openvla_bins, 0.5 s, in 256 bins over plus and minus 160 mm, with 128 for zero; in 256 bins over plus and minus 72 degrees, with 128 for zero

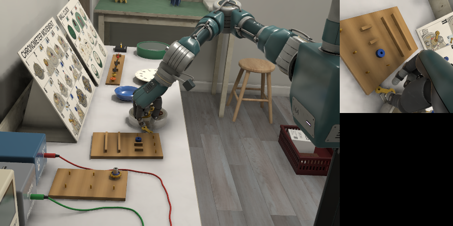R -68 27 1295, -4 78 63, -89 26 -37, 5, tips 15 33 124, 15 62 125, 6 43 74, -10 40 66, -21 40 59. Camera 623, 8 -90 -43

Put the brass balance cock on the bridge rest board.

126 137 134 120 121 124 17 128 125 129 128 130 129 128 128 128 128 128 128 128 128 128
